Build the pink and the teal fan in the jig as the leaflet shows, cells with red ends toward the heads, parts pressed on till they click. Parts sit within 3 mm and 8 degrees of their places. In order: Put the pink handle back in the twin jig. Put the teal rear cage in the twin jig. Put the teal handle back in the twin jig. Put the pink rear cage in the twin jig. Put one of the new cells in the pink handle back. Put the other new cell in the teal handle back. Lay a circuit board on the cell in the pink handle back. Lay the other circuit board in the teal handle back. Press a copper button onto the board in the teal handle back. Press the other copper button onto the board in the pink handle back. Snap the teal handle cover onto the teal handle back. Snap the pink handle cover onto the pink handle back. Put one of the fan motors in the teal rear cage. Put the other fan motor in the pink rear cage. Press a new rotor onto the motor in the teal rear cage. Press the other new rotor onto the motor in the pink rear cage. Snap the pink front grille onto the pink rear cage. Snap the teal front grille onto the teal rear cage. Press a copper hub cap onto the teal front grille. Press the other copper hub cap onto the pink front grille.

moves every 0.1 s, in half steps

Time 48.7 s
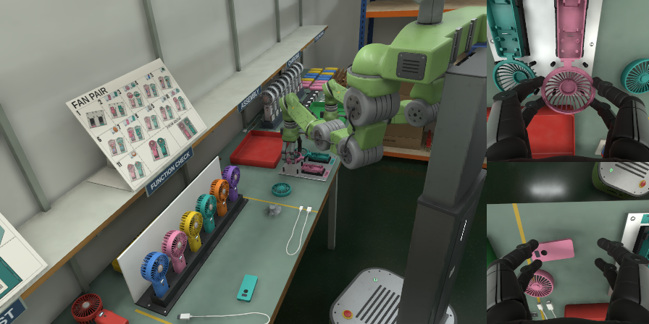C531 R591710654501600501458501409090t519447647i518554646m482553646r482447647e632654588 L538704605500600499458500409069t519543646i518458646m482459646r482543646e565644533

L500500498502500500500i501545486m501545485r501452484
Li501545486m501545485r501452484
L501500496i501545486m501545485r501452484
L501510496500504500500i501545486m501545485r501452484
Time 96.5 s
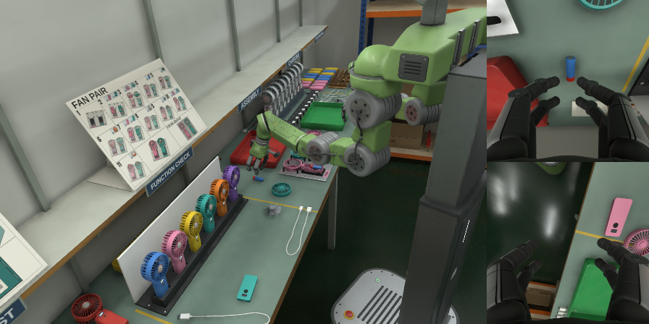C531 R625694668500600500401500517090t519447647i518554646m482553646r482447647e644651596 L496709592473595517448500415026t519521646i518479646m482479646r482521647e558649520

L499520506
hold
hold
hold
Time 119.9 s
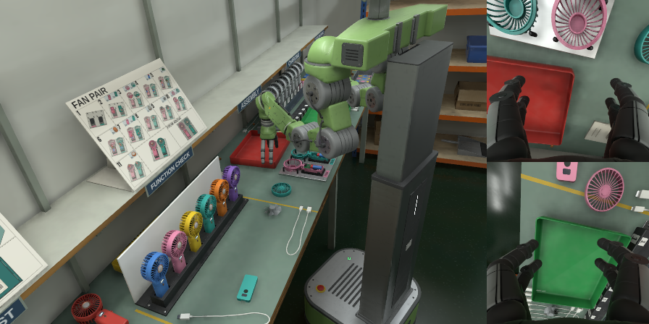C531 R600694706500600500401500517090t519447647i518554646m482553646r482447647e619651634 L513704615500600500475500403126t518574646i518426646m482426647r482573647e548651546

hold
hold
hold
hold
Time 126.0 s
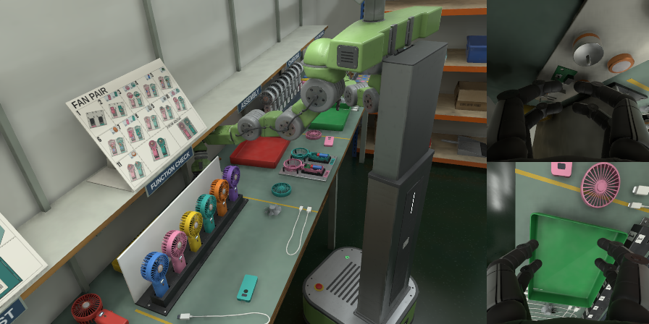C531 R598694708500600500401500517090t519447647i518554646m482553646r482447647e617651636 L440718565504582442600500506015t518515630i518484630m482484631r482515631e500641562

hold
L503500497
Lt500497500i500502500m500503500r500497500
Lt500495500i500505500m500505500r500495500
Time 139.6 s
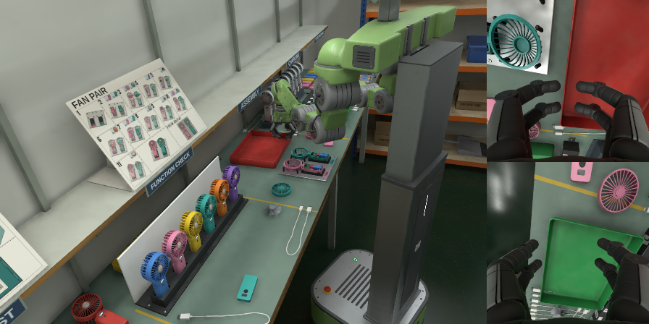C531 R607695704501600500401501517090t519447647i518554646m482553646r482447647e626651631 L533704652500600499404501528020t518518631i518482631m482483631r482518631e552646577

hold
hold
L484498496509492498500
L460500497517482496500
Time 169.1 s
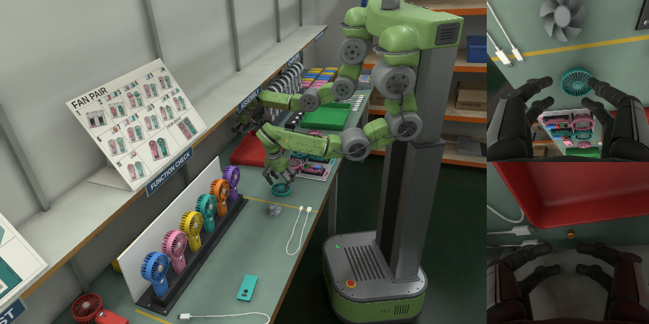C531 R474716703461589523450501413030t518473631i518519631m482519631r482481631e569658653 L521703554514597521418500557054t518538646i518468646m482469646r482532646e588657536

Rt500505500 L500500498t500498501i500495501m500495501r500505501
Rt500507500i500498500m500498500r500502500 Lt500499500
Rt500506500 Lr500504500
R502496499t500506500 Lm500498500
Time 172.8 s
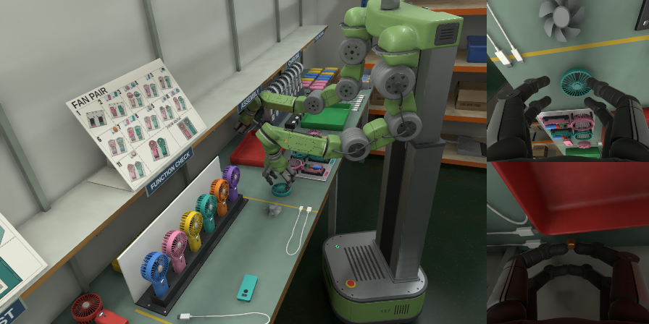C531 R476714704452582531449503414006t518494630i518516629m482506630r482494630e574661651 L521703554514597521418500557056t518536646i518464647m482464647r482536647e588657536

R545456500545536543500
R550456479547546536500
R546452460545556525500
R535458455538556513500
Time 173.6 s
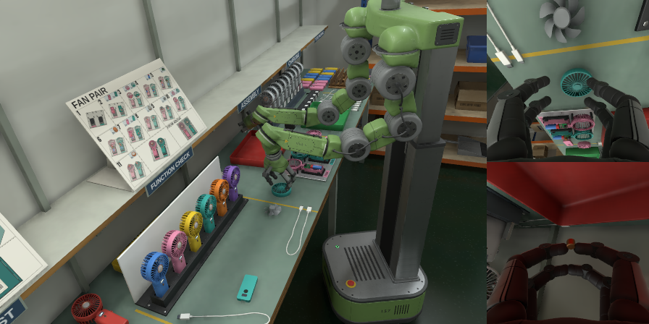C531 R486702697465554577420524446006t518494630i518516629m482506630r482494630e585669636 L521704554514597521418500557056t518536646i518464647m482464647r482536647e588657536

R494498472492490484500
R498490438494498490500
R497486409495500495500
R490478385493488494500
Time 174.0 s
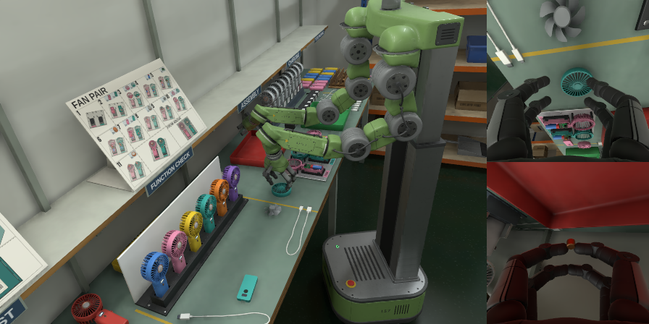C531 R485701683466559573423527442006t518494630i518516629m482506630r482494630e583667634 L521703554514597521418500557056t518536646i518464647m482464647r482536647e588657536

R484472375490472491500
R479470372487454487500
R477470371487440485500
R477468371486426480500
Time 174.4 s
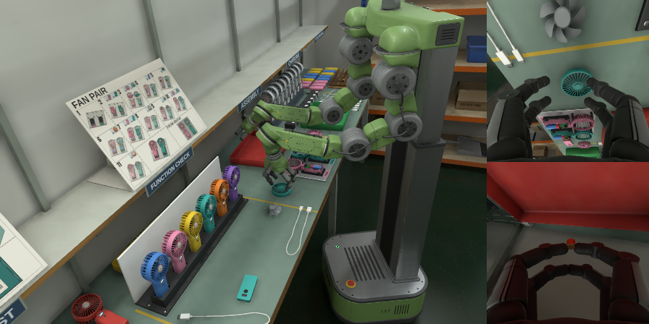C531 R480695656451569553450528418006t518494630i518516629m482506630r482494630e586666630 L521703554514597521418500557056t518536646i518464647m482464647r482536647e588657536

R483470373487414476500
R492470375490402473500
R506472378493392470500
R527474385497386469500
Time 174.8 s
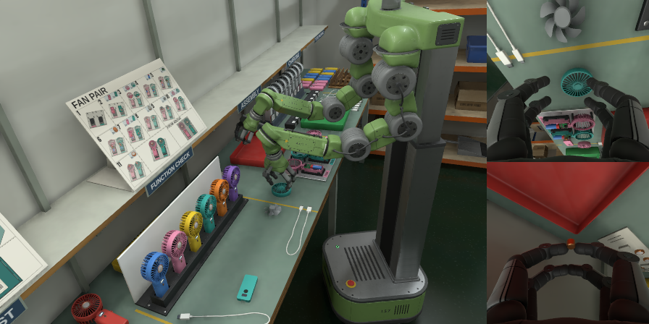C531 R479690630444582511519526405006t518494630i518516629m482506630r482494630e588663630 L521703554514597521418500557056t518536646i518464647m482464647r482536647e588657536

R547480394503382468500
R566488404509380469500
R577492415513380472500
R588498424516382475500
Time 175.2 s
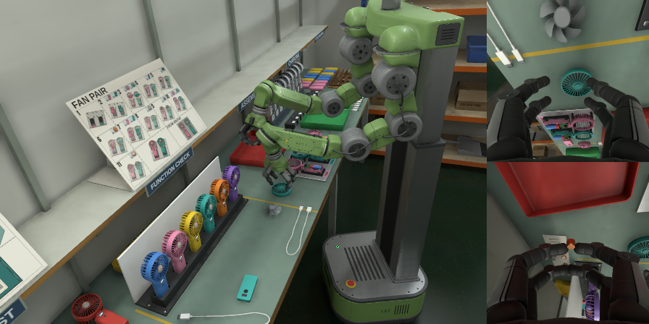C531 R493688610467592480586521454006t518494630i518516629m482506630r482494630e586657630 L521703554514597521418500557056t518536646i518464647m482464647r482536647e588657536

R590500431517382479500
R586504438518380484500
R579508445517380488500
R567512450513380489500e482468479 Le498502500
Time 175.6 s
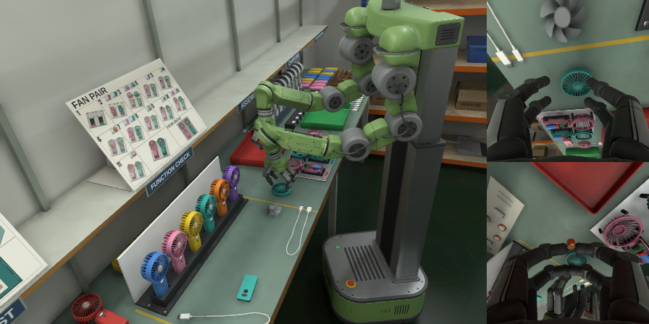C531 R510690597496597478592512536006t518494630i518516629m482506630r482494630e586649627 L521703554514597521418500557056t518536646i518464647m482464647r482536647e588657536

R554516455509382488500
R541522464504384484500
R539530474501384480500e453462473 Le498502500
R540540489496396472500
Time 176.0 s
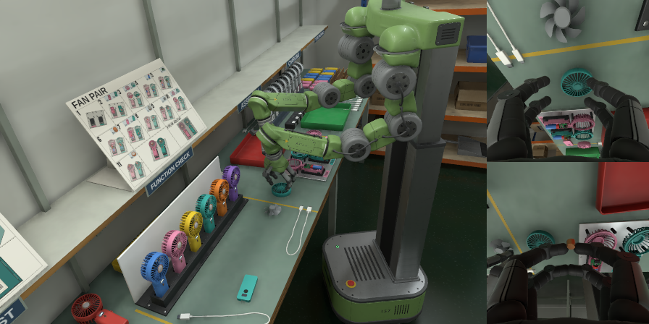C531 R520695591524597489538502593006t518494630i518516629m482506630r482494630e579642622 L521703554514597521418500557056t518536646i518464647m482464647r482536647e588657536

R543546500495412468500
R541542508497438470500e465486482
R533530508499462479500e478502487
R521516507498482489500
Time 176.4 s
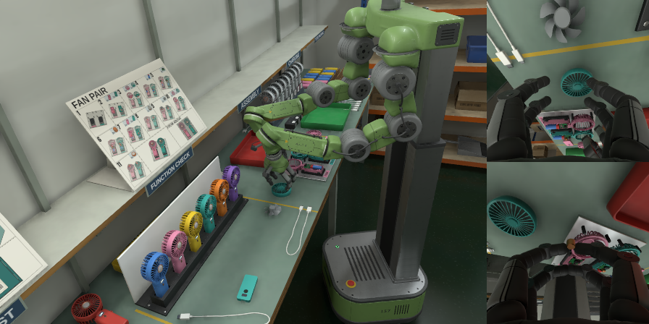C531 R527703592544590500499500600006t518494630i518516629m482506630r482494630e573639618 L521703554514597521418500557056t518536646i518464647m482464647r482536647e588657536

hold
hold
R500500500500500500500
R500500500
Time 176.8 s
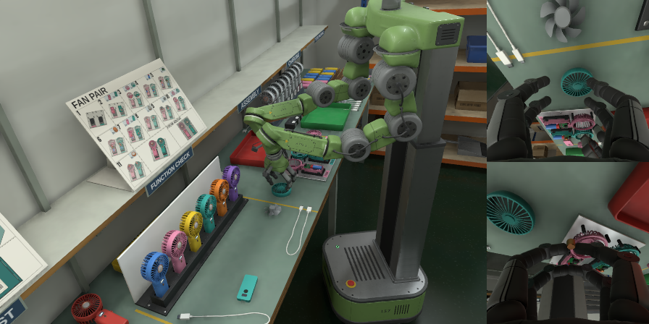C531 R528703592544590500498501600006t518494630i518516629m482506630r482494630e572639618 L521703554514597521418500557056t518536646i518464647m482464647r482536647e588657536

hold
hold
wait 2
R503500503
hold
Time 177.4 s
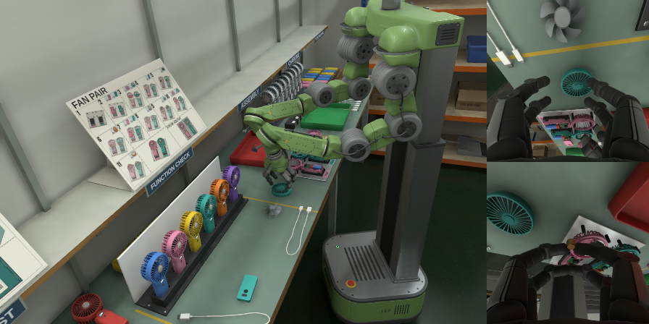C531 R528703593544590500498500600006t518494630i518516629m482506630r482494630e572639618 L521703554514597521418500557056t518536646i518464647m482464647r482536647e588657536

hold
hold
B499502496
B495509485
B489519470
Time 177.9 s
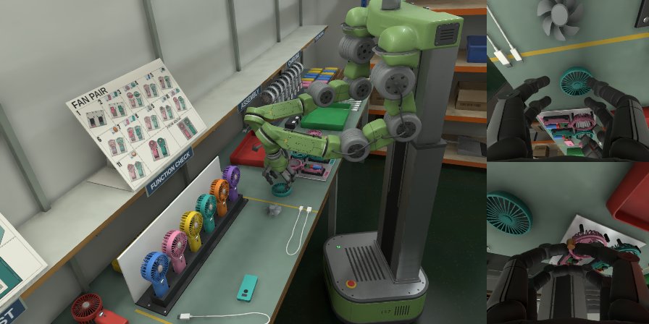C531 R529703594544590499501501600006t518494630i518516629m482506630r482494630e574639618 L521704555515597520419500559056t518536646i518464647m482464647r482536647e588657535

B484529454
B480536441
B477542431
B475546426
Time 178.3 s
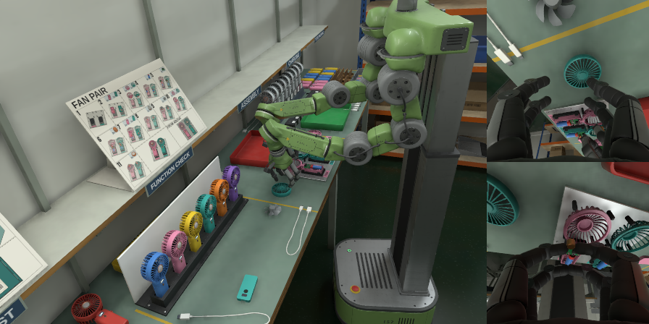C531 R541703596543590492518501598006t518494630i518516629m482506630r482494630e588639613 L527703559518597518430500572056t518536646i518464647m482464647r482536647e589657529

B475547425
B477544428
B480539435
B483533446
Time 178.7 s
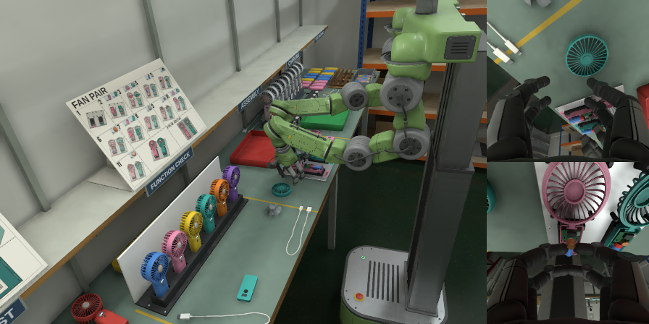C531 R554703596541590483537500593006t518494630i518516629m482506630r482494630e604639604 L534703562521597514446500584056t518536646i518464647m482464647r482536647e588657521

B486525460
B491515476
hold
hold
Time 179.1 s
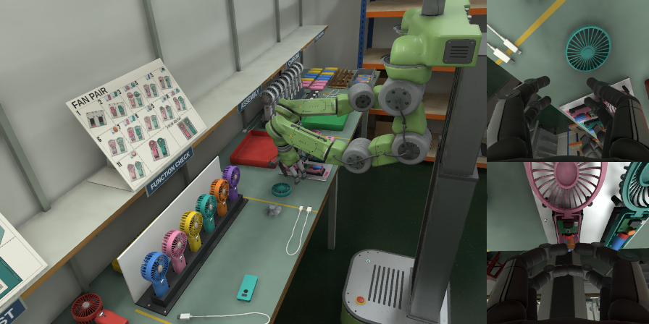C531 R558703595540590481542500591006t518494630i518516629m482506630r482494630e610639599 L536703563522597513451500587056t518536646i518464647m482464647r482536647e587657518

R501500504
hold
hold
hold
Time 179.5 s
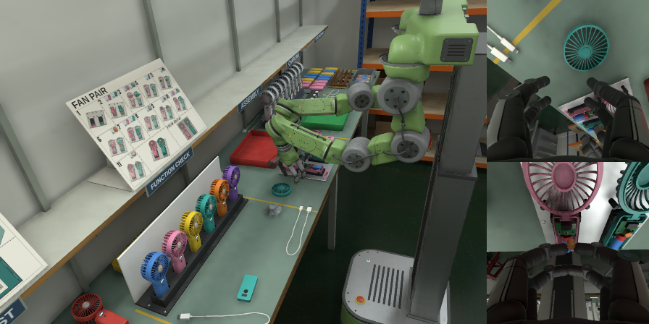C531 R558703596540590481542501591006t518494630i518516629m482506630r482494630e610639599 L536704564522597513451500587056t518536646i518464647m482464647r482536647e587657518

R509506496 L490498489500488500500
R515514497502502500500 L472500481500472502500
R515520499 L447500465497448503500
R510520500 L428502446497426503500
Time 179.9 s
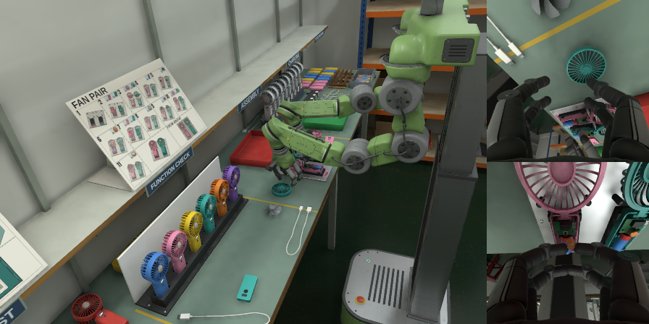C531 R560706595539590481543500590006t518494630i518516629m482506630r482494630e612641599 L528704559517597517430500572056t518536646i518464647m482464647r482536647e586658517

R506514499 L412500428495408505500
L405502414493396504500
L407500404493390504500
L413502397491388502500
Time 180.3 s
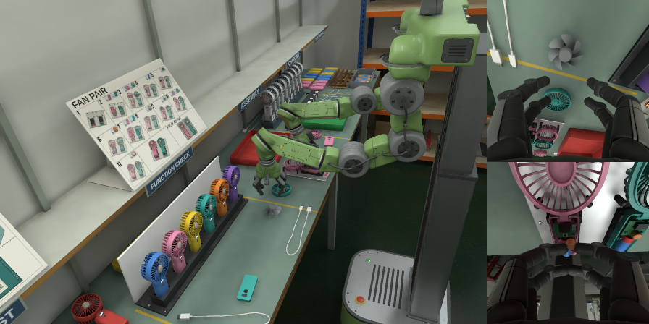C531 R561707595540590481543500590006t518494630i518516629m482506630r482494630e612642599 L508704541502598520400500507056t518536646i518464647m482464647r482536647e581658512

L423502392492390500500
L428500387492390500500
L438500381492390498500
L445502376493390496500
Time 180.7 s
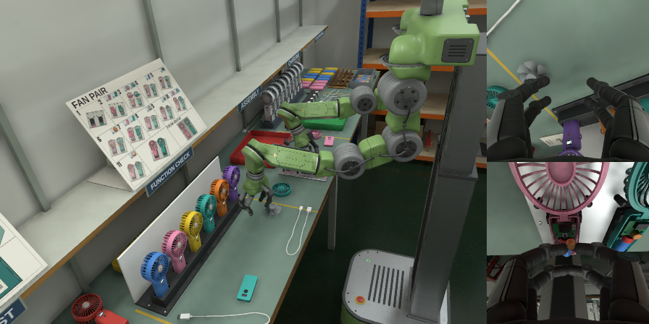C531 R561707595540590481543500590006t518494630i518516629m482506630r482494630e612642599 L493705517492599512424501435056t518536646i518464647m482464647r482536647e576655507

L452502374493392496500
L458500371493392494500
L467500369495392495500
L474500366497392495500
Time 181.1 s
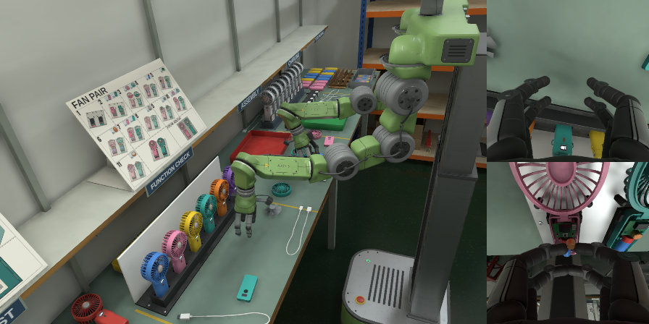C531 R560707595540590481543500590006t518494630i518516629m482506630r482494630e612642599 L485706490491600502490501400056t518536646i518464647m482464647r482536647e568651500

L480502366499390494500
L487502363499390494500e453470446
L495504363501388494500e456468440
L502506367503390495500e460464435
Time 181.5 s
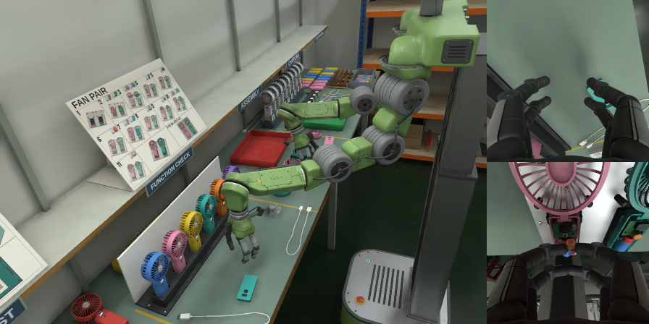C531 R561708595540590481543500590006t518494630i518516629m482506630r482494630e612642599 L482707462497600498564501423056t518536646i518464647m482464647r482536647e559645489

L506510378503398495500e466464436
L510516396503412497500
L511520429502440499500
L507520463500468500500
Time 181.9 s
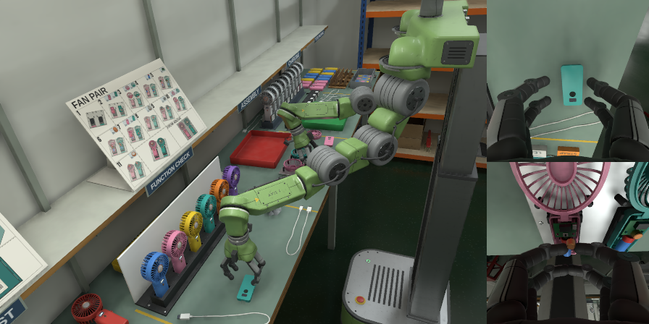C531 R561707595540590481543500590006t518494630i518516629m482506630r482494630e612642599 L483710444500600501593500464056t518536646i518464647m482464647r482536647e553638477

L505514487500486502500
hold
hold
L501498502498502500500
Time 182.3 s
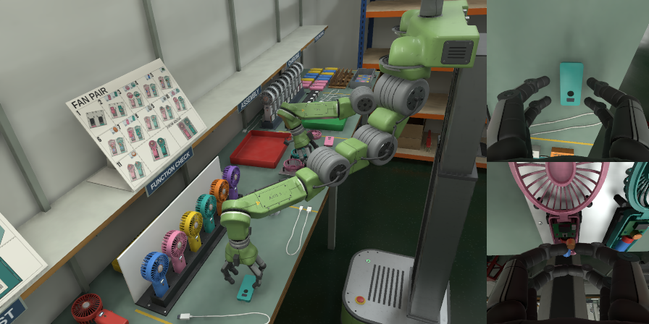C531 R561707595540590481543500590006t518494630i518516629m482506630r482494630e612642599 L484713442500600500595501470056t518536646i518464647m482464647r482536647e553639476

hold
hold
hold
hold
R503498503 L505496503
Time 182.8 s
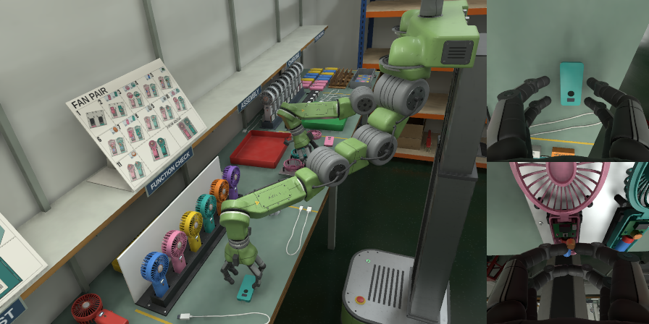C531 R560707595540590481543500590006t518494630i518516629m482506630r482494630e612642599 L483713442500600500595500469056t518536646i518464647m482464647r482536647e553639476

L505496505
hold
hold
hold
R499508494
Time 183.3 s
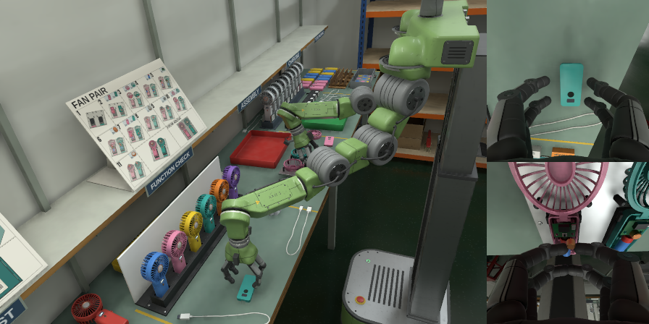C531 R561707595540590481543500590006t518494630i518516629m482506630r482494630e612642599 L484713443500600500595500469056t518536646i518464647m482464647r482536647e553639476

R499518487
R501522488
R503520495 L504498501
R502512499
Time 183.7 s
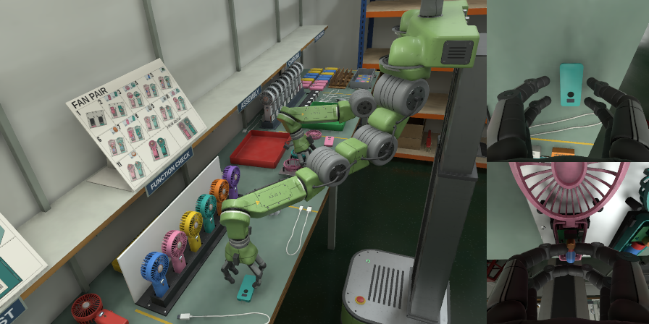C531 R560712593540590481543500590005t518494629i518515629m482506630r482494630e612645598 L484713443500600500595500469056t518536646i518464647m482464647r482536647e553639476

hold
Rt500501500r500506497
Rt500499501i500499500m500495498r500504498
Rr500504499
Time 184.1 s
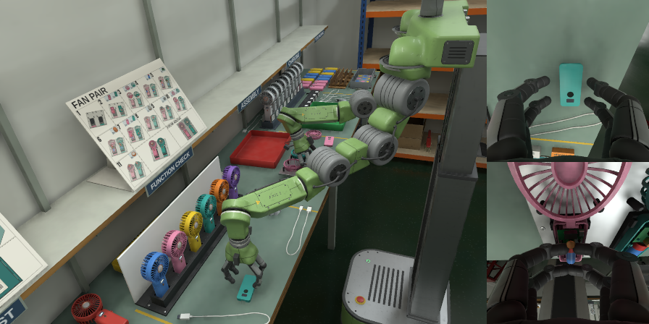C531 R560712593540590481543500590004t518494630i518515629m482506631r482494630e612646598 L484713443500600500595500469056t518536646i518464647m482464647r482536647e553639476

hold
R501496502t500501500
R503484503
R503472503
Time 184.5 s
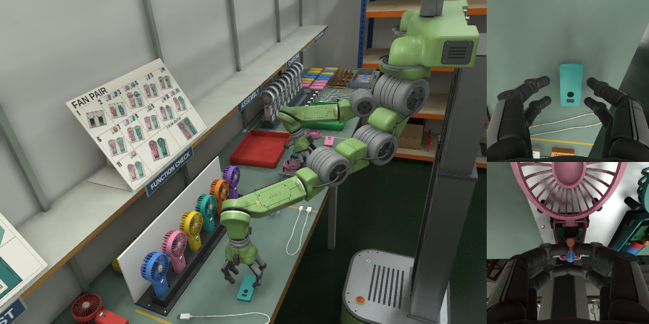C531 R560710593539590481543500590004t518494630i518514629m482506631r482494631e612645598 L484713443500600500595500469056t518536646i518464647m482464647r482536647e553639476

R503476505
R502488509r500505498
Rt500501499i500498500m500494497r500506497
R503498505i500498499m500493496r500507496
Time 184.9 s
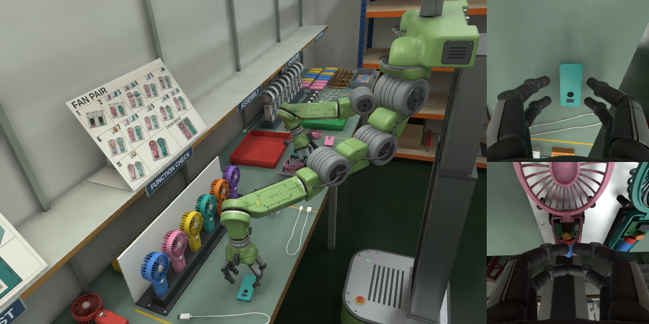C531 R560708594539590481543500590002t518495629i518513629m482506631r482494631e612643599 L484713443500600500595500469056t518536646i518464647m482464647r482536647e553639476

R504498501500498500500t500502499i500497499m500492496r500508496
Rt500502499
Ri500498499r500508496
hold
Rt500501500m500493496
Ri500498500r500507496
hold
Rm500494496r500506496
Rt500501499
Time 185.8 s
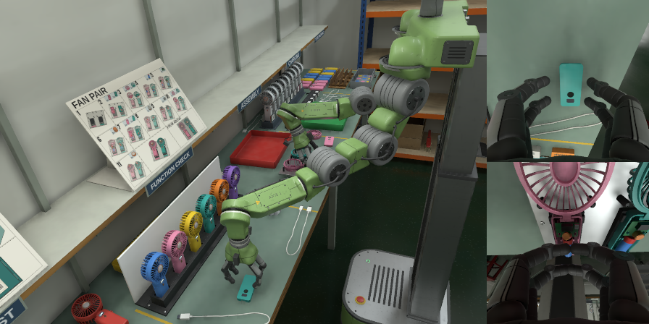C531 R560708594540590482542500591000t518497629i518511629m482506631r482494631e612642599 L484713443500600500595500469056t518536646i518464647m482464647r482536647e553639476

R500500502503494497500t500500499i500499499m500497496r500503496
R495500503506484491500t500494500i500502500m500504498r500496498
R489500504507472487500t500489502i500504502m500511500r500489500e449478488
R485500505510464484500t500489502i500505502m500513501r500487501e441480482
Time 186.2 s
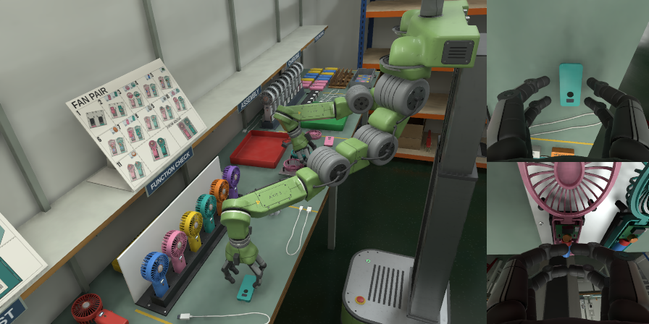C531 R559708595546588489533495594004t518492629i518512629m482509629r482491629e606640597 L484713443500600500595500469056t518536646i518464647m482464647r482536647e553639476

R485500503512464484500m500509501r500491501e443488479 Le498500500
R487498503511468486500e452490478 Le498496500
R493498503508478492500
R500498502505490497500t500499500m500499500r500501500
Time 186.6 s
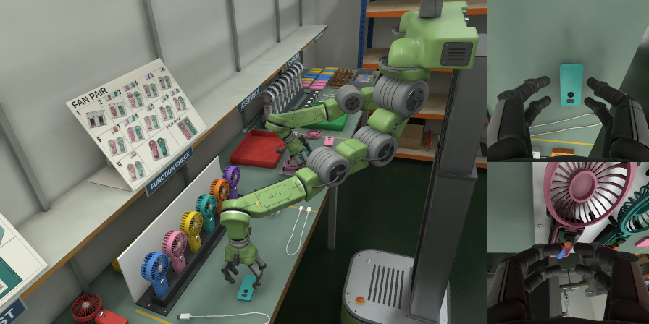C531 R556708596555583506510485598015t518485631i518515630m482518630r482482630e597637594 L484713443500600500595500469056t518536646i518464647m482464647r482536647e553639476

hold
hold
hold
hold
Rm500499500r500501500
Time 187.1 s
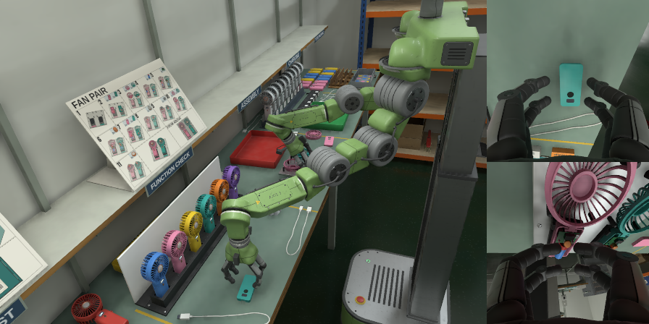C531 R556708596555583508509484598015t518484630i518516630m482517630r482483630e597637593 L484713443500600500595500469056t518536646i518464647m482464647r482536647e553639476

hold
hold
R504500501
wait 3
R508506500500498500500
R514514501t500502500i500498500m500498500r500502500
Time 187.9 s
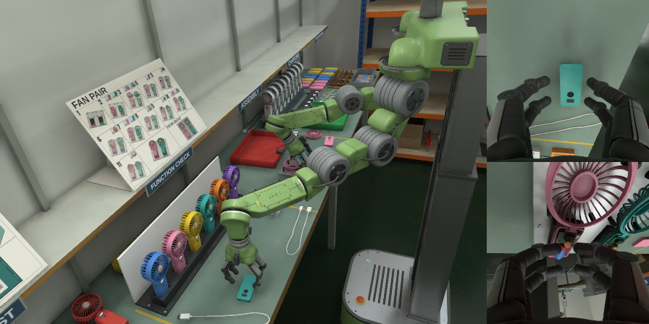C531 R556708596555583508509484598015t518484630i518516630m482516630r482484630e597638593 L484713443500600500595500469056t518536646i518464647m482464647r482536647e553639476

R514512501t500505500i500495500m500495500r500505500
R508504502502500500500
Rt500504500i500495500m500495500r500505500
Rt500503500i500495500m500495500r500505500
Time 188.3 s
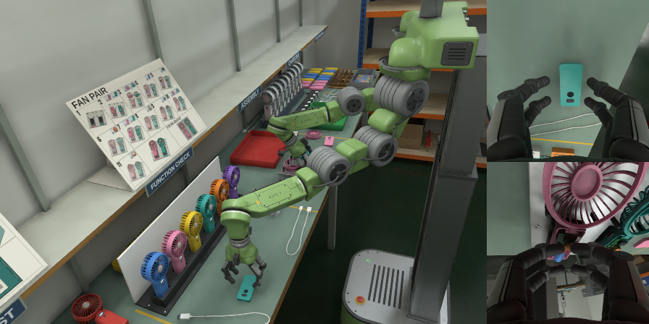C531 R558710596555583509508484598007t518489631i518511630m482511630r482489630e598639593 L484713443500600500595500469056t518536646i518464647m482464647r482536647e553639476

Rt500498500i500501500m500495500r500505500
Ri500500499m500495500r500505500
Rm500495500r500505500
Rt500503499i500496499m500498499r500502499
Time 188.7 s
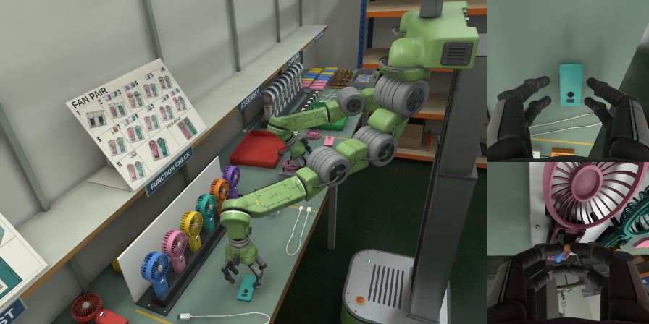C531 R558710596555583509508484598008t518487631i518511630m482507631r482493631e598639593 L484713443500600500595500469056t518536646i518464647m482464647r482536647e553639476

Rt500506498i500493497m500496496r500504496
Rt500505500i500496500m500497499r500503499
Rt500501500i500498499m500497499r500503499
Rt500503498i500494497m500494498r500506498
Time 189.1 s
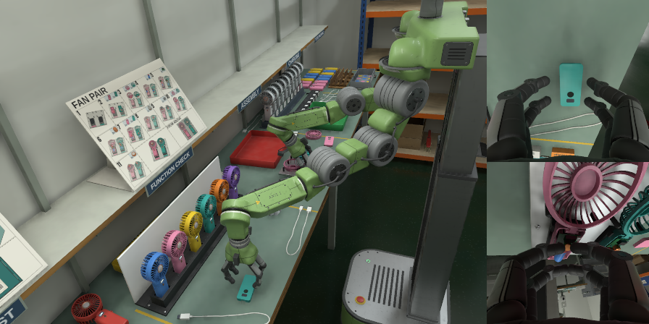C531 R558710596555583509508484598006t518489631i518511631m482506631r482494631e598639593 L484713443500600500595500469056t518536646i518464647m482464647r482536647e553639476

Rt500503497i500492495m500493496r500507496
Rt500504497m500492496r500508496
hold
R500494502500502500500
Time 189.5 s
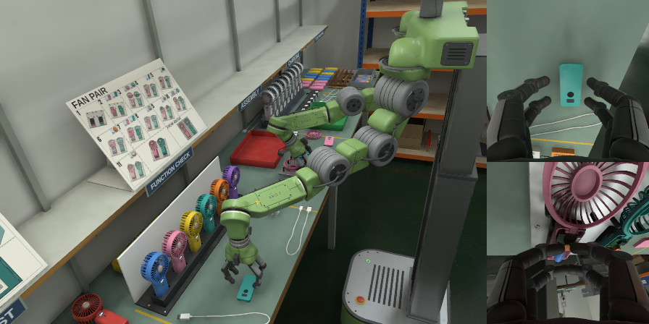C531 R558710596555583509508484598006t518489631i518511631m482506631r482494631e598639593 L484713443500600500595500469056t518536646i518464647m482464647r482536647e553639476

R496490501500506502500
R496490499500520510500
R500494498500532516500
R504498499501542521500
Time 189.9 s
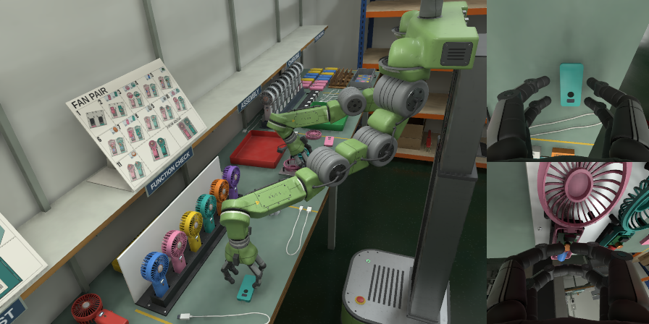C531 R557709596551586503522484596006t518489631i518511631m482506631r482494631e601641595 L484713443500600500595500469056t518536646i518464647m482464647r482536647e553639476

R504500499503546521500e546528513
R504500499505546522500
R504500499505544522500e548522507
R505500497507546522500e551520504
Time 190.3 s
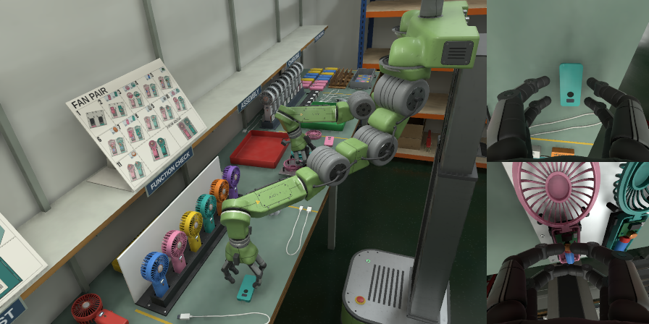C531 R557709595536593491553488584006t518489631i518511631m482506631r482494631e611647597 L484713443500600500595500469056t518536646i518464647m482464647r482536647e553638476

R503500497510546521500
R503500497512546519500
R505500497512544519500
R505500495514544518500
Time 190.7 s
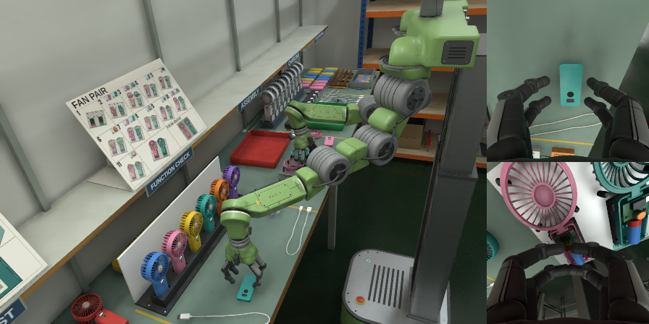C531 R556709594519598490578492562006t518489631i518511631m482506631r482494631e622653596 L484713443500600500595500469056t518536646i518464647m482464647r482536647e553638476

R503500495515544516500
R503500495517544514500
R503500495517544514500
R501500494520544513500
